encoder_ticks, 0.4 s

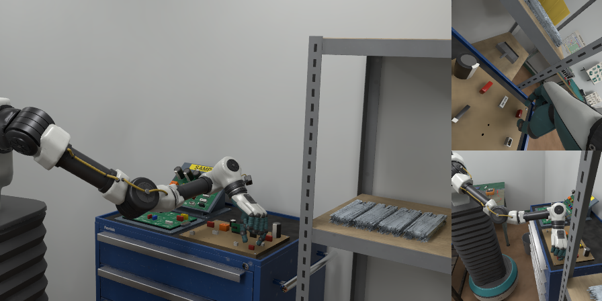R joints 36 39 54 -9 -98 75, 392 -668 31, -18 1 -98, -25 -97 3, 19, tips 15 23 124, 15 70 125, 6 44 74, -10 41 66, -21 39 60. Torso joints 452. Base. Camera -1160 -1129 590, 93 33 -18, 34 -94 3
2452,2494,2661,1942,938,2897,19,15,23,124,15,70,125,6,44,74,-10,41,66,-21,39,60,452,0,0,2048

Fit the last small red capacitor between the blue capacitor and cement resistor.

2424,2497,2677,1960,958,2896,13,15,27,124,15,67,125,6,44,75,-10,41,66,-21,39,60,452,0,0,2048
